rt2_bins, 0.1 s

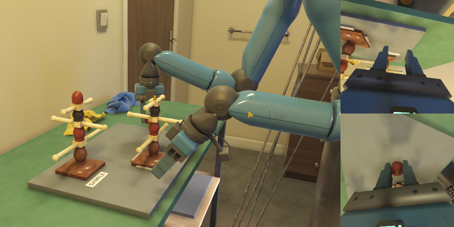R 488 -90 94, 0 0 -100, -87 -50 0, 29. L 313 230 101, 58 0 -81, 0 100 0, 42. Base. Camera 63 898 480, 31 -89 -32, -94 -34 4

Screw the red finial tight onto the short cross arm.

0 128 128 128 128 128 128 255 128 128 128 128 128 128 140 115 130 122
